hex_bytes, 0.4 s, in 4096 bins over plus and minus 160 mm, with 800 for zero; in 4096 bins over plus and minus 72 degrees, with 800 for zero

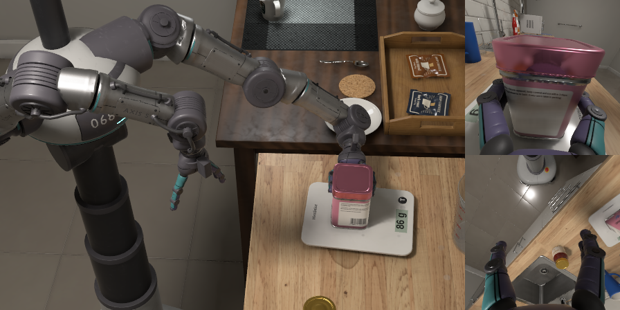R -118 984 885, 0 100 0, 77 0 64, 83, tips 0 -50 96, 8 49 97, -8 49 97. L 171 1166 1036, -10 13 -99, -100 0 10, 69, tips 0 41 96, 8 -39 97, -8 -39 97. Camera 1251, -4 71 70, 100 6 0

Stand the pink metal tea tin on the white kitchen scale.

80080080080080080000080080080080080080080080080080080080080080080021E80086A7FC8007A87F88007A77F8
